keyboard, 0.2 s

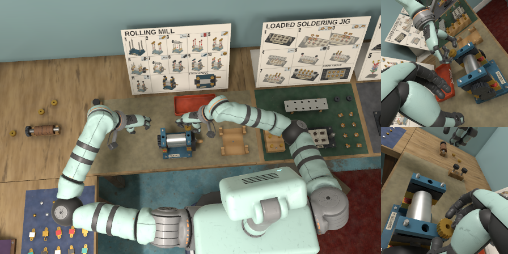R -3 1225 406, -8 97 -24, -93 1 36, 22, tips 14 16 90, 13 63 92, 5 37 62. L -175 1151 384, 1 100 0, -91 1 -42, 34, tips 13 -16 105, 18 -63 105, 3 -63 106. Base. Camera 1364, 0 95 32, 100 -1 0

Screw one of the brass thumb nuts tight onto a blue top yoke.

R> s1 k6 q4 j2
